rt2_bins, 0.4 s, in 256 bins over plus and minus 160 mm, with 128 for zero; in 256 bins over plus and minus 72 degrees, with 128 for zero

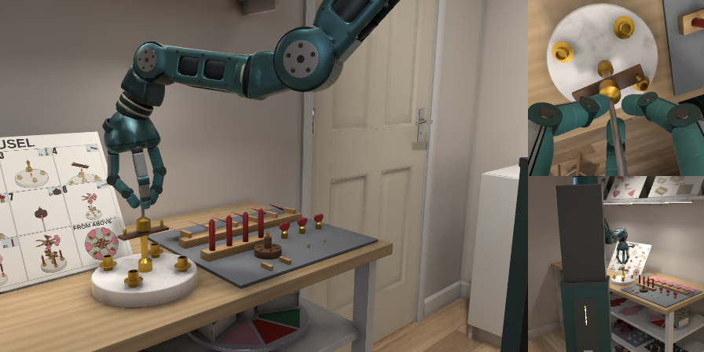R 571 -182 965, -13 0 -99, -98 12 13, 15, tips 0 -16 152, 13 8 152, -14 8 153. Base. Camera 352 635 1162, 0 -98 -18, -100 0 0

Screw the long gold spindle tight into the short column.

0 129 129 129 128 130 165 229 128 128 128 128 128 128 128 128 128 128 128 128
